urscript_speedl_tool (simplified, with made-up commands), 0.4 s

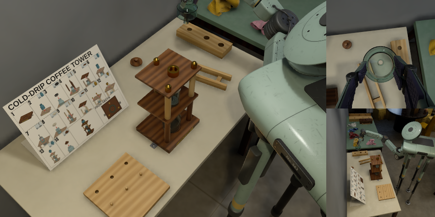R 111 854 1261, -23 94 26, 74 -1 68, 55. Base. Camera 1156, 0 78 62, 100 0 0

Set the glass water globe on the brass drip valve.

speedl(in_tool([-0.107, -0.178, -0.183, 0.24, 0.00, -0.66]), a=5)
rq_move(163)
set_base([0.000, 0.000, 0.000])
